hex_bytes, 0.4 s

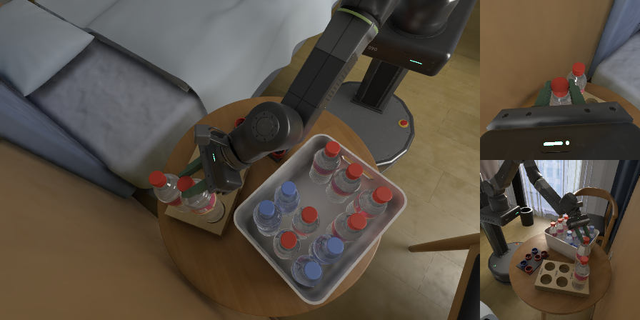R -169 471 167, -81 54 -22, -26 0 97, 33. Camera 1450, -11 90 41, 99 12 0

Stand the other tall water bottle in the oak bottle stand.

70280289B800800800B8E
